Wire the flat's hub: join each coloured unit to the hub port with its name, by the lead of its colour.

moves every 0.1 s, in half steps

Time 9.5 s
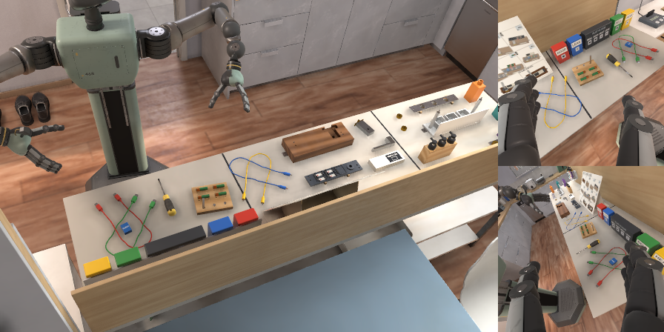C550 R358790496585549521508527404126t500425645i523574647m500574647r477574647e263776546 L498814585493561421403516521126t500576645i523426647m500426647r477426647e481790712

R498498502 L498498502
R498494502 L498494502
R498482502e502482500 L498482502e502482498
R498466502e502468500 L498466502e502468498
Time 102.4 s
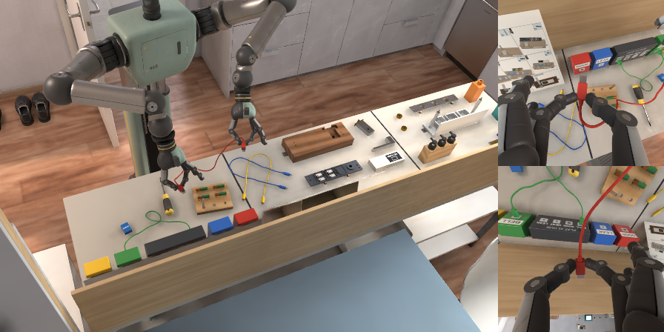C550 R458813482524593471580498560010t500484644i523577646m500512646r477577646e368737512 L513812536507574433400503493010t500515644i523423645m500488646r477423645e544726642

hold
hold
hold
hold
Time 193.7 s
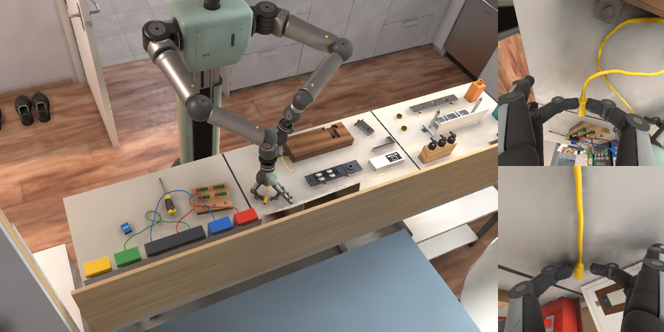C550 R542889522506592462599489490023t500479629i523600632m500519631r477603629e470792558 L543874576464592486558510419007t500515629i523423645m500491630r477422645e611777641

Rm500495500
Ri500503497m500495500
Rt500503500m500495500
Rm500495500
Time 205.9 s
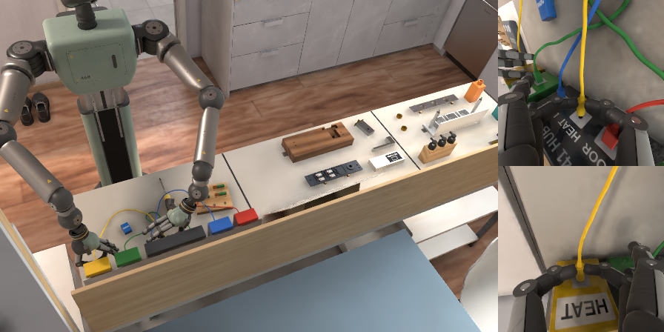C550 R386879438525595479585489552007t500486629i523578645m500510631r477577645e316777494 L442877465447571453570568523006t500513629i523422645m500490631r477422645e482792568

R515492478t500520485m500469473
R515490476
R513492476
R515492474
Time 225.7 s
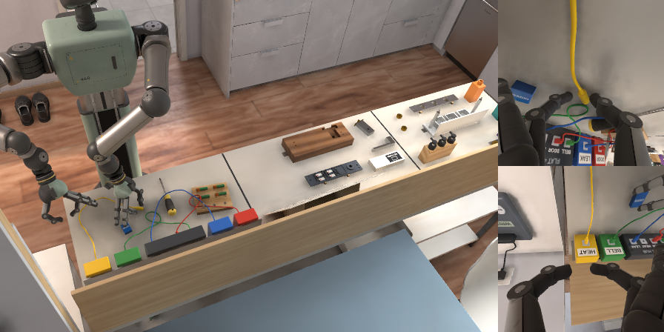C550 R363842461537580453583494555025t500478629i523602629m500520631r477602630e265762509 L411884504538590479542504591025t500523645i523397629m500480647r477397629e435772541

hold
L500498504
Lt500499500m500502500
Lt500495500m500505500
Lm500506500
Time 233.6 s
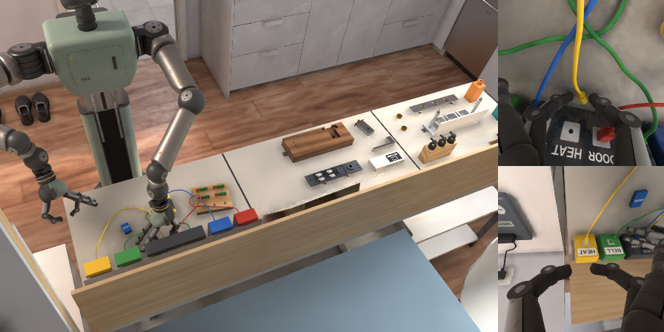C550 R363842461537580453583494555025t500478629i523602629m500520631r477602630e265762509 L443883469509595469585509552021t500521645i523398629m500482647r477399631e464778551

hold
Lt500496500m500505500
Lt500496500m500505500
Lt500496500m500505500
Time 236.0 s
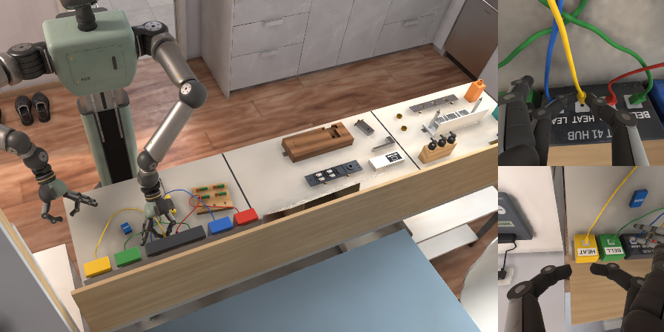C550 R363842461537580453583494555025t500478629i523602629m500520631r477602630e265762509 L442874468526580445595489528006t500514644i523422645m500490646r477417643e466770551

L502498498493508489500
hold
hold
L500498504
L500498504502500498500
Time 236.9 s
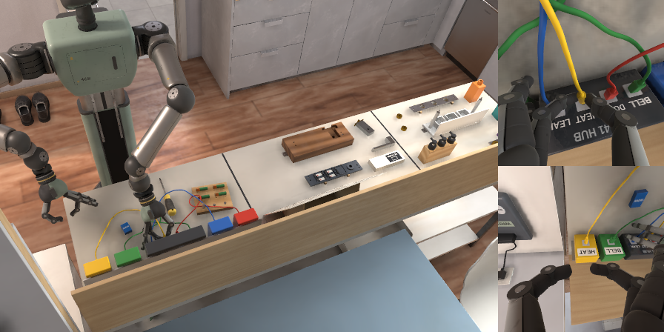C550 R363842461537580453583494555025t500478629i523602629m500520631r477602630e265762509 L442874466539577450592471527006t500514644i523422645m500490646r477417643e454772546

L507498495
L510498497500500500500
L507498495
L507498491
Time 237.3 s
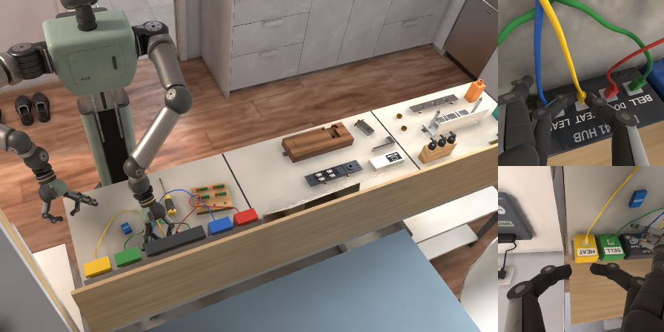C550 R363842461537580453583494555025t500478629i523602629m500520631r477602630e265762509 L443875465540577450592470527006t500513643i523422645m500490646r477417643e454773546

L507498489
L507498489
hold
L507498493
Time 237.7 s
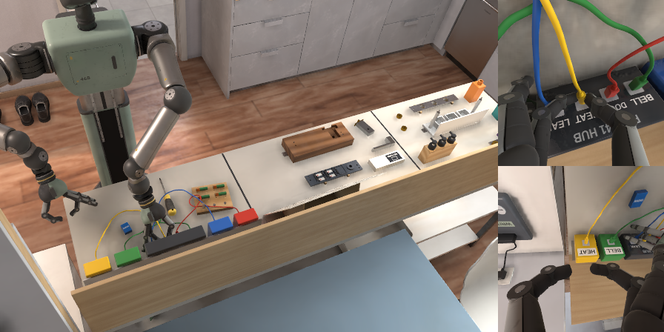C550 R363842461537580453583494555025t500478629i523602629m500520631r477602630e265762509 L443875464540577451591470527006t500513643i523422645m500489646r477417643e453773546

hold
hold
L507498491495498509500
L511496489490498517500
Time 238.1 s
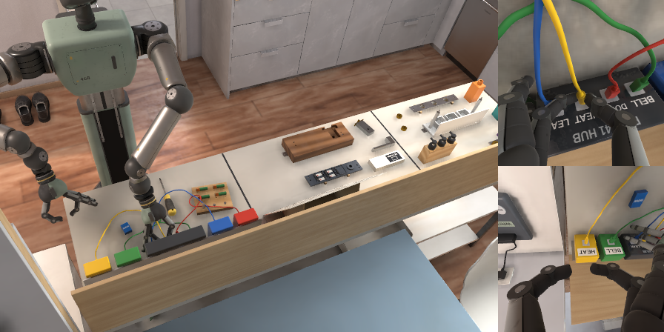C550 R363842461537580453583494555025t500478629i523602629m500520631r477602630e265762509 L443875464537578450592474528006t500513643i523422645m500489646r477417643e454773546

L513496488489500522500
L512496486488500520500e536492516
L514496482491500511500
L513496478t500470482m500545465r500495497
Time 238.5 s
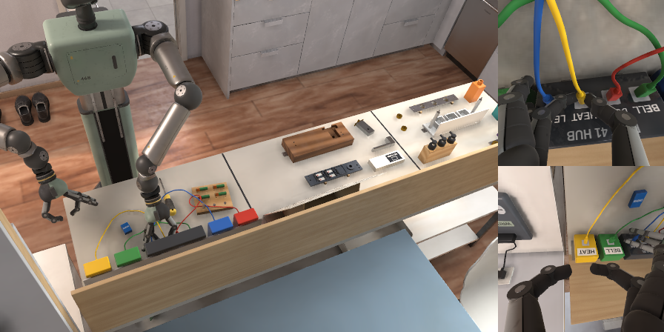C550 R363842461537580453583494555025t500478629i523602629m500520631r477602630e265762509 L444874463528579445595486529006t500513643i523422645m500489645r477416643e462772549

L512498480
L513498478
L515498476
L515498474
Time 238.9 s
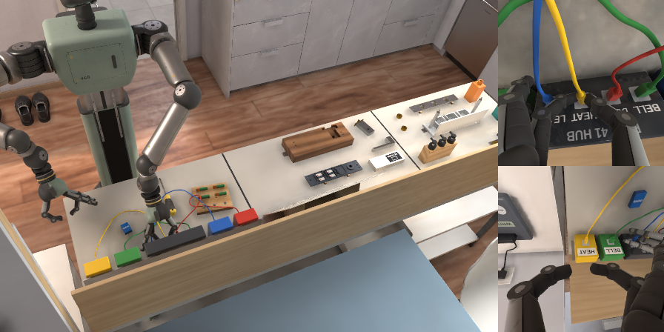C550 R363841462537580452583494555025t500478629i523602629m500520631r477602630e265762509 L444874463528579446595486528006t500513643i523422645m500489645r477413641e461772549

L515498474496498500500
hold
L515498474
hold
L513498476
L510498485
L505498493t500476487m500537476
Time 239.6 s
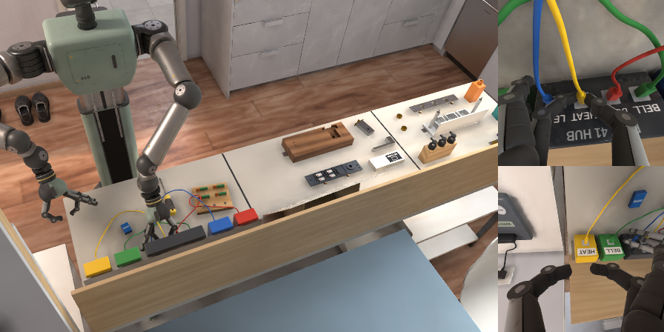C550 R363842461537580453583494555025t500478629i523602629m500520631r477602630e266762509 L444874463528579446595486528006t500513643i523422645m500489645r477412641e462772549

L502498500t500492496m500514494
L500500504t500501500m500501500r500499500
Lm500499500
hold
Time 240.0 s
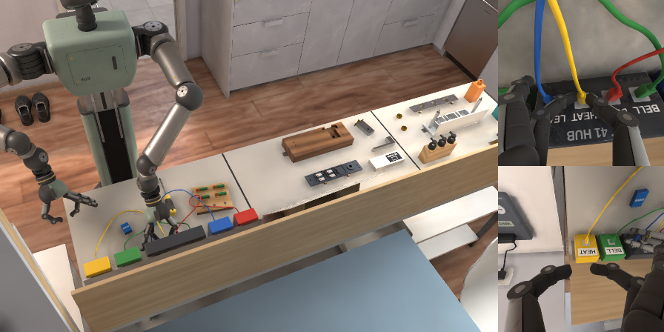C550 R363842460537580453583494555025t500478629i523602629m500520631r477602630e265762509 L444874463528578445595486529010t500515643i523422645m500488646r477412641e463772550

Lt500500499
Lt500502500m500498500r500501501
Lr500500501
L500496504t500502500
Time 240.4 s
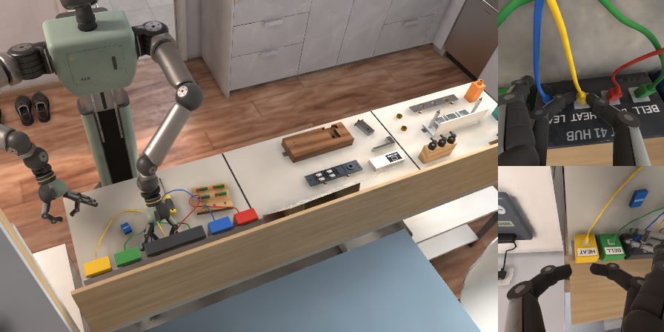C550 R363842461537580453583494555025t500478629i523602629m500520631r477602630e265762509 L444874463529578445595486529013t500516643i523422645m500486646r477412641e463772550

L496484513
L493468525i500494497m500498500r500496498
L489444542t500501501i500487493m500497500r500494496e520460514
L489428556t500503501i500486492m500496500r500489492e524446515
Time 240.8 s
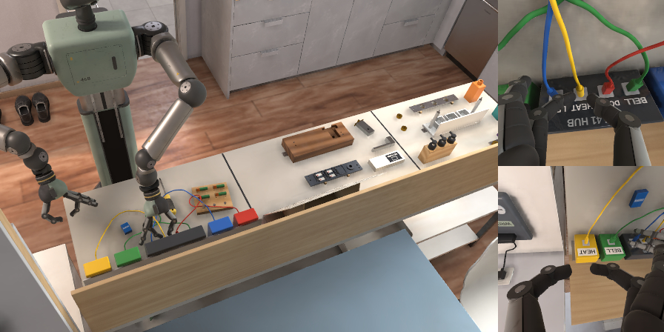C550 R363842461537580453583494555025t500478629i523602629m500520631r477602630e265762509 L443868468528578445595486529016t500518643i523417642m500484646r477410640e466767552

L490414566t500507501i500487492m500493500r500489491e531440524
L495410571t500510501i500489493m500491500r500491493e536438534
L501410574t500512501i500491494m500489500r500496497e535438536
L505416576t500513501i500494495m500488501r500496496e531440538
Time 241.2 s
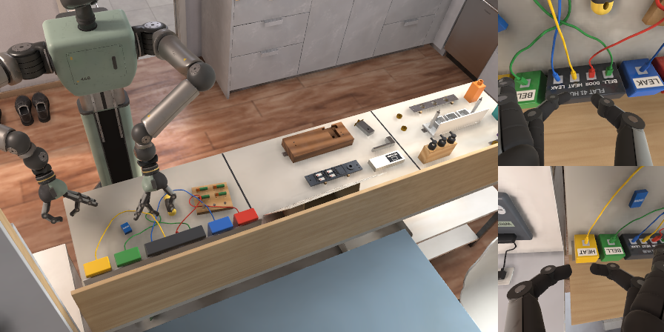C550 R363842461537580453583494555025t500478629i523602629m500520631r477602630e265762509 L441849483528578444595486529034t500526644i523401632m500475646r477401633e474753558

L507426572t500513500i500497497m500488500r500496496e529448539
L508444564t500513500i500498498m500488500r500497497e524460533
L507468543t500513500m500488500e517478522
L505492522t500513500i500497498m500488500e507492509
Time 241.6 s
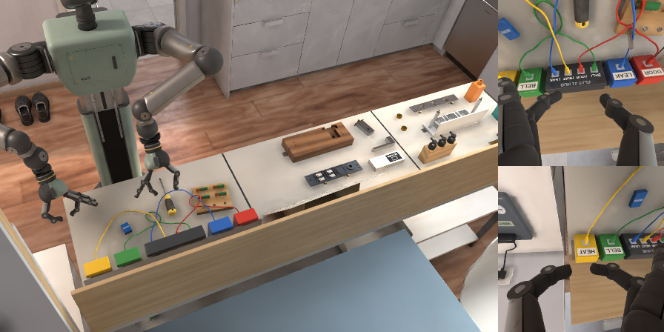C550 R363842461537580453583494555025t500478629i523602629m500520631r477602630e265762509 L443837495528578444595486529062t500541645i523401632m500461647r477398629e479744566

L503500510t500513500i500496496m500488500
L500500504t500512500i500497497m500488500
Lt500512500m500488500
L500500504500500502500t500512500m500488500
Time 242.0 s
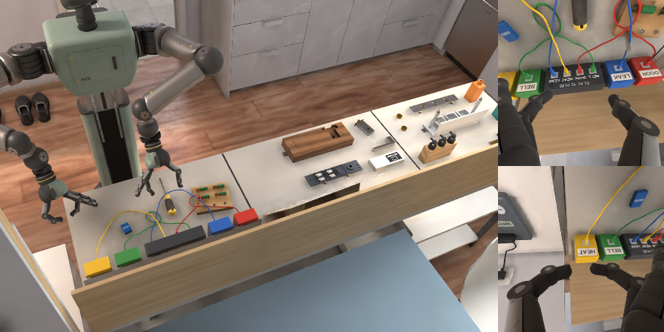C550 R363842461537580453583494555025t500478629i523602629m500520631r477602630e265762509 L443837496529578445595486529091t500554645i523398629m500446647r477398629e479743566

L500498504t500514500m500489500
Lt500513500m500489500
Lt500510500m500489499
Lt500507500m500491499
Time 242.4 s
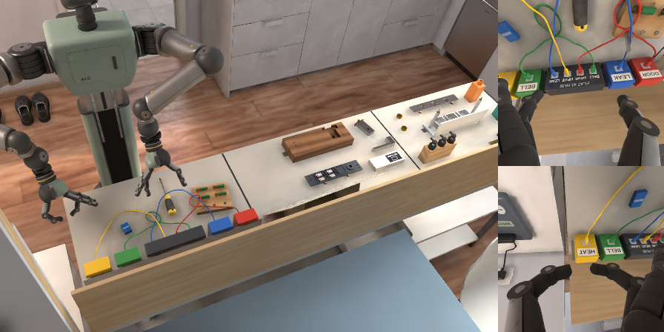C550 R363842461537580453583494555025t500478629i523602629m500520631r477602630e265762509 L443837496528579445595487529120t500569645i523397629m500432647r477398629e479744566

Lt500507500m500494500
Lm500497500
hold
hold
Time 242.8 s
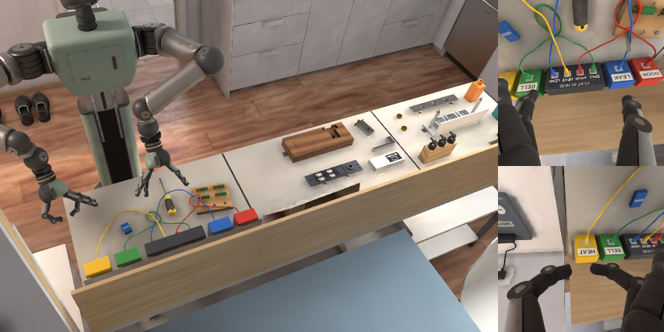C550 R363842461537580453583494555025t500478629i523602629m500520631r477602630e265762509 L443837496528579445595487529126t500576645i523397629m500426646r477398629e479744566

hold
hold
hold
hold
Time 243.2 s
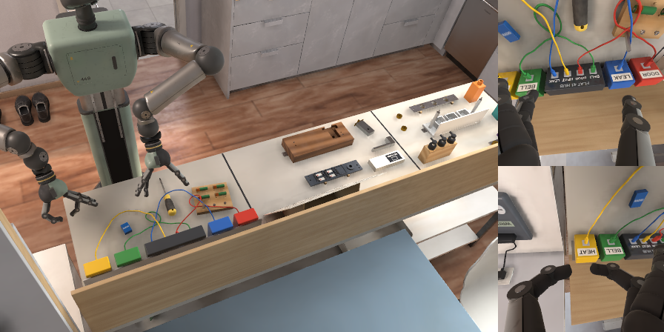C550 R363842461537580453583494555025t500478629i523602629m500520631r477602630e265762509 L443837496528579445595487529126t500576645i523397629m500426646r477398629e479744566

hold
hold
hold
hold
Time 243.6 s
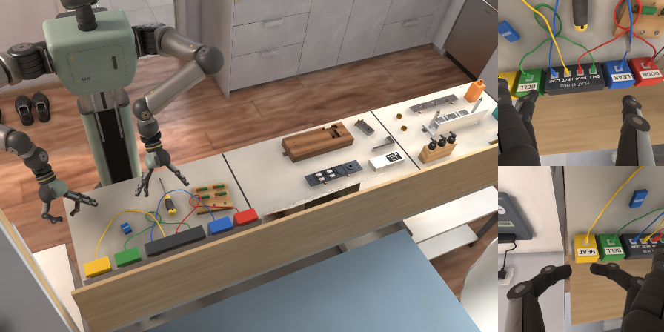C550 R363842461537580453583494555025t500478629i523602629m500520631r477602630e265762509 L443837496528579445595487529126t500576645i523397629m500426646r477398629e479744566

done
